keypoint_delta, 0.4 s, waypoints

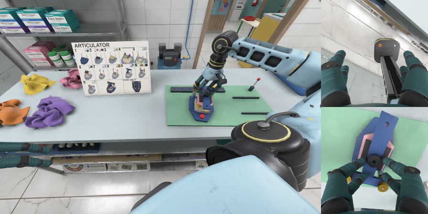R 226 380 429, 0 100 0, -99 0 -16, 32, tips 19 -24 131, 19 24 131, -19 24 131, -19 -24 131. L -344 299 53, 0 100 0, 84 0 55, 112, tips 19 66 131, 19 -66 131, -19 -66 131, -19 66 131. Base. Head -33 50. Camera 512, 0 76 65, 100 0 0

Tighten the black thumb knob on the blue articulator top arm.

R486500487466500538534500466t500500500i500500500m500500500r500500500 L500499500 B500500500
